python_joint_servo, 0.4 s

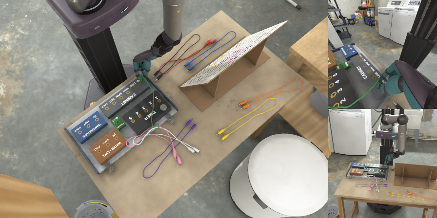R joints -32 72 6 113 -43 45 -118, 283 28 62, 34 -45 -82, -86 -51 -7, 0, tips 14 36 126, 16 58 127, 7 44 66, -10 42 58, -22 41 53. Torso joints 867. Base. Camera 845 -233 1149, -33 21 -92, 63 77 -5
arm.servo_j([-0.559, 1.250, 0.097, 1.965, -0.746, 0.792, -2.067])
arm.gripper.move(0.000)
arm.move_thumb(0.014, 0.036, 0.126)
arm.move_index(0.016, 0.058, 0.127)
arm.move_middle(0.007, 0.044, 0.066)
arm.move_ring(-0.010, 0.042, 0.058)
arm.move_little(-0.022, 0.041, 0.053)
torso.move(0.867)
base.move(0.000, 0.000, 0.000)

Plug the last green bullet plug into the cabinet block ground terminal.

arm.servo_j([-0.568, 1.259, 0.092, 1.965, -0.754, 0.777, -2.055])
arm.move_thumb(0.016, 0.047, 0.123)
arm.move_index(0.017, 0.047, 0.124)
arm.move_middle(0.007, 0.044, 0.065)
arm.move_ring(-0.010, 0.043, 0.058)
arm.move_little(-0.022, 0.041, 0.052)
